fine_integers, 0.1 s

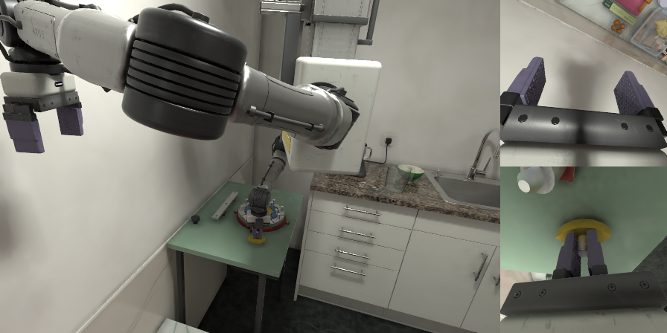R 144 -213 865, 0 0 -100, -100 -9 0, 13. L 525 358 1427, 0 0 -100, 0 100 0, 94. Base. Camera 183 814 1572, 1 -93 -36, -100 -3 6
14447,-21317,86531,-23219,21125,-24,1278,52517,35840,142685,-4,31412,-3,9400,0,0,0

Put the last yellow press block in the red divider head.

14494,-22346,90131,-23402,20922,-23,0,52545,35804,142677,-2,31413,-12,9400,-1,0,-3
